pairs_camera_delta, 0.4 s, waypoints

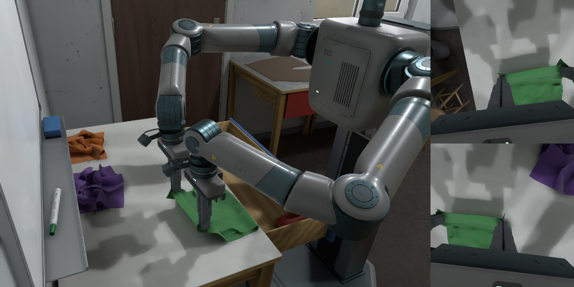R -119 132 1005, -1 86 51, -49 -45 75, 2. L -28 209 878, -1 86 52, -50 -45 74, 2. Base. Camera 1469, 5 -87 -49

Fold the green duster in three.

R: position x=+28 y=-18 z=+10 rotation rx=-6.4 ry=-4.5 rz=+10.7 grip=-1 | L: position x=+25 y=-16 z=+8 rotation rx=-6.4 ry=-5.5 rz=+10.0 grip=-1 | base forward=+0 left=+0 turn_left=+0.0
